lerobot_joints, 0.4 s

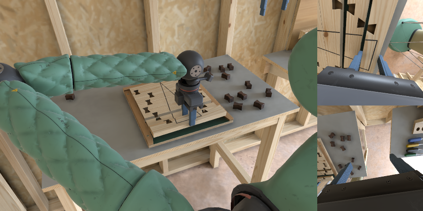R joints 134 64 -119 92 -72 101 -155, 743 -543 279, 0 0 -100, 0 -100 0, 110. L joints 108 32 -101 128 -80 79 -1, 542 -3 60, 1 0 -100, -100 9 -1, 44. Torso joints 526. Camera -42 360 641, 73 -32 -61, -44 -90 -6
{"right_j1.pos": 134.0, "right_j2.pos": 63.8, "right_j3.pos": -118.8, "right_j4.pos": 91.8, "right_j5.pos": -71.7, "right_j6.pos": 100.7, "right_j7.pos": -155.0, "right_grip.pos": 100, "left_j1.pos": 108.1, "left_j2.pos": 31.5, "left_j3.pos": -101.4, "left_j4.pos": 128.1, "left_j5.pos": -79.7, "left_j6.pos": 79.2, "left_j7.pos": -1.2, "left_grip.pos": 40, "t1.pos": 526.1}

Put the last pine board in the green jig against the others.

{"right_j1.pos": 134.0, "right_j2.pos": 63.8, "right_j3.pos": -118.8, "right_j4.pos": 91.9, "right_j5.pos": -71.7, "right_j6.pos": 100.6, "right_j7.pos": -155.0, "right_grip.pos": 100, "left_j1.pos": 107.8, "left_j2.pos": 31.4, "left_j3.pos": -101.5, "left_j4.pos": 128.3, "left_j5.pos": -79.8, "left_j6.pos": 79.0, "left_j7.pos": -2.1, "left_grip.pos": 31, "t1.pos": 526.1}
